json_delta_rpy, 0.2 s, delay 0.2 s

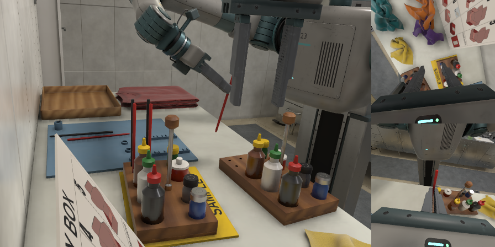R 409 -90 235, -77 25 -59, 31 95 0, 6. L 651 202 309, 1 0 -100, 86 -50 0, 57. Base. Camera 1044 499 429, -61 -72 -34, -77 63 7

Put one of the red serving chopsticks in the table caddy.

{"right": {"position": {"x": -4.6, "y": 17.2, "z": -27.0}, "rotation": {"roll": 1.7, "pitch": 2.1, "yaw": -6.3}, "grip": 0.00}}
